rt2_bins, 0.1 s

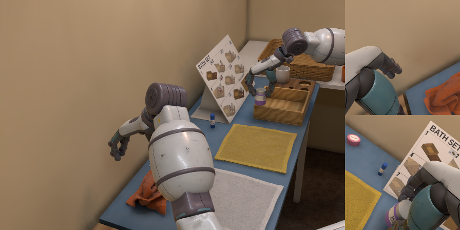R 618 -468 954, 0 1 -100, 100 1 0, 38, tips 22 28 153, 30 86 154, 5 87 154. L 837 185 1034, 0 0 -100, -100 0 0, 119, tips 22 14 152, 30 -130 154, 6 -130 154. Camera 343 943 1693, 38 -77 -50, -91 -40 -8

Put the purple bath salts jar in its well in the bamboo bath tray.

0 127 112 128 128 128 128 205 128 128 128 128 128 128 128 128 128 128 128 128 128 128 128 0 128 128 128 128 128 128 128 128 128
